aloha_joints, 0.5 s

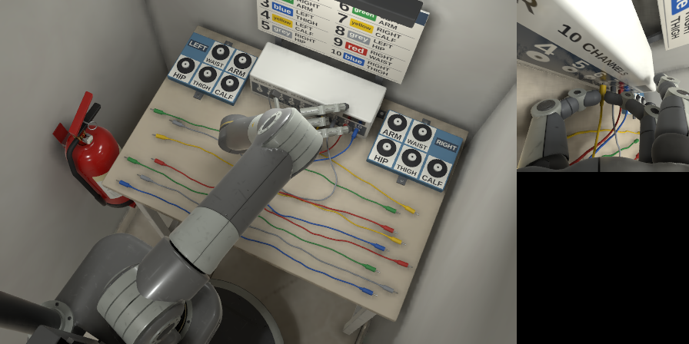R joints 14 78 32 100 65 -89 26, 723 -16 47, 72 -49 -49, 7 -65 76, 4, tips 0 -15 158, 30 95 176, 0 12 160, -30 95 176. Torso joints 947. Base. Camera 61 -271 1470, 29 21 -93, 52 -85 -3
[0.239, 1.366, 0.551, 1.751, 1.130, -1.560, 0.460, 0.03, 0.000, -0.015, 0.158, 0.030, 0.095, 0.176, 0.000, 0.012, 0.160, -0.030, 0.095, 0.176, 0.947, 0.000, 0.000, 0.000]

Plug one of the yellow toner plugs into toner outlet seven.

[0.252, 1.373, 0.562, 1.758, 1.123, -1.577, 0.463, 0.09, 0.000, -0.021, 0.158, 0.030, 0.094, 0.176, 0.000, 0.018, 0.161, -0.030, 0.095, 0.176, 0.947, 0.000, 0.000, -0.001]
